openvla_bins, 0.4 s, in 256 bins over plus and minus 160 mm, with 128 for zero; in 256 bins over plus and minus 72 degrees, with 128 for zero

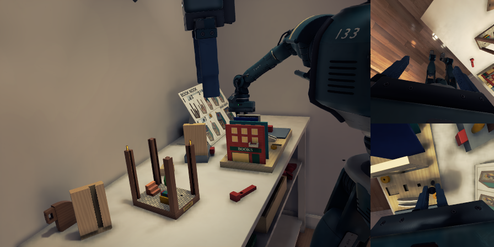R 258 19 1400, 2 99 13, -88 -4 47, 18. L 32 -62 449, 11 95 28, -2 -28 96, 110. Base. Camera 540, -11 -95 -28

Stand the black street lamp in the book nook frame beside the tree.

128 126 127 128 128 128 0 128 128 128 128 128 128 255 128 128 128
